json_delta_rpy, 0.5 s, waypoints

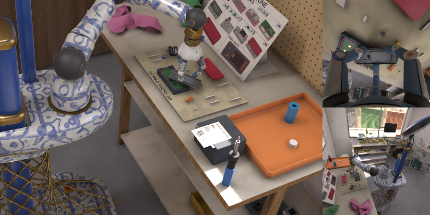R 504 -29 60, 0 0 -100, 19 -98 0, 51, tips 0 -32 146, 29 14 145, -32 18 147. Base. Camera -265 -1440 1351, 32 66 -68, 93 -35 10

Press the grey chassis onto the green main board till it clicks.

{"arm": {"position": {"x": -29.7, "y": 21.7, "z": 0.2}, "rotation": {"roll": -0.3, "pitch": 0.3, "yaw": -32.8}, "grip": 0.26, "thumb": {"thumb_x": 0.0, "thumb_y": 2.3, "thumb_z": -0.6}, "index": {"index_x": -4.6, "index_y": 0.4, "index_z": -1.0}, "middle": {"middle_x": 9.1, "middle_y": -5.0, "middle_z": -2.3}}, "base": {"forward": -0.1, "left": 0.1, "turn_left": 0.0}}
